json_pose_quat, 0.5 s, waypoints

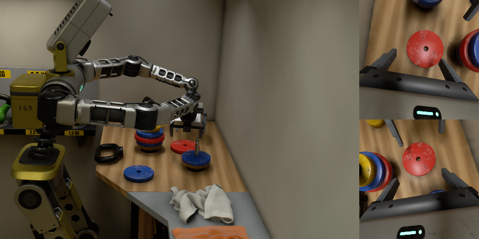R 529 132 104, 4 55 -84, 100 -8 0, 110. L 561 254 79, -2 -54 -84, -100 4 0, 110. Base. Camera 330 -1621 813, 9 94 -34, 100 -7 6
{"right": {"position": [0.529, 0.132, 0.104], "rotation": [0.194, -0.704, -0.650, -0.210], "gripper": 0.110}, "left": {"position": [0.561, 0.254, 0.079], "rotation": [0.201, 0.665, -0.692, 0.196], "gripper": 0.110}, "base": [0.000, 0.000, 0.000]}

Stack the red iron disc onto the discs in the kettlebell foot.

{"right": {"position": [0.525, 0.147, 0.064], "rotation": [0.193, -0.707, -0.647, -0.211]}, "left": {"position": [0.548, 0.280, 0.064], "rotation": [0.215, 0.629, -0.723, 0.189]}, "base": [0.000, 0.000, -0.001]}
